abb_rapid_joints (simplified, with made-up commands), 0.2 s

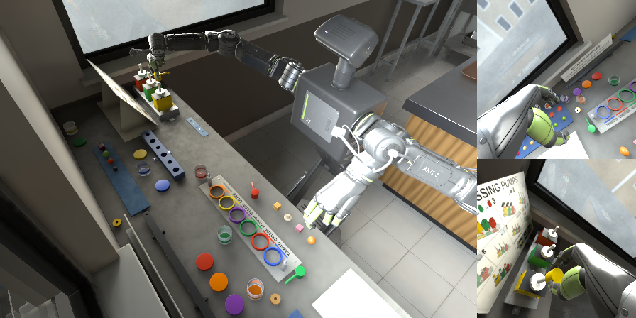R joints 120 64 -122 50 66 -88 79, 460 -706 231, 0 -1 -100, -11 -99 1, 20, tips 15 28 124, 24 61 124, 5 65 125, -10 44 55, -22 42 51. L joints 144 73 -109 113 93 -85 39, 422 331 347, 1 1 -100, -100 0 -1, 59, tips 15 -10 124, 24 -84 126, 7 -84 125, -10 -40 66, -21 -39 59. Torso joints 450. Base. Camera 810 539 962, -38 -57 -73, -84 55 1
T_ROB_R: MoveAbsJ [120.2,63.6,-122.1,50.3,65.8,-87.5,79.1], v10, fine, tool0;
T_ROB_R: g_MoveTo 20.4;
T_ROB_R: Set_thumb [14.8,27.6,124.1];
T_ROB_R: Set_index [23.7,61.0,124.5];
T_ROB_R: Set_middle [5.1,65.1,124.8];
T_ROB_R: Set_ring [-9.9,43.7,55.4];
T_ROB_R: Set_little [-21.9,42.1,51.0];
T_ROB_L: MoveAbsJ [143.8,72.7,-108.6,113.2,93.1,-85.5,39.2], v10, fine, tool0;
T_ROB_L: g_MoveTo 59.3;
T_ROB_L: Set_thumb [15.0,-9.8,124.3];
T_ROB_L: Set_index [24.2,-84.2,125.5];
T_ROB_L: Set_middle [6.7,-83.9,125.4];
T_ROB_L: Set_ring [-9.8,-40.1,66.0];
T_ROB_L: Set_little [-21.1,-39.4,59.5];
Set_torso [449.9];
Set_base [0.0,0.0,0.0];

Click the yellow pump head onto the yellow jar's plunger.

T_ROB_R: MoveAbsJ [120.1,64.2,-121.9,50.9,65.7,-87.2,79.8], v20, fine, tool0;
T_ROB_R: g_MoveTo 5.1;
T_ROB_R: Set_thumb [17.0,55.1,114.6];
T_ROB_R: Set_index [21.5,48.5,119.7];
T_ROB_R: Set_middle [5.2,48.9,117.3];
T_ROB_R: Set_ring [-10.2,43.2,55.9];
T_ROB_R: Set_little [-21.3,41.4,51.1];
T_ROB_L: g_MoveTo 58.9;
T_ROB_L: Set_thumb [14.9,-10.1,124.3];
T_ROB_L: Set_index [24.2,-85.0,125.5];
T_ROB_L: Set_middle [6.7,-83.7,125.4];
T_ROB_L: Set_little [-21.7,-39.5,59.0];
Set_base [0.0,0.1,0.0];
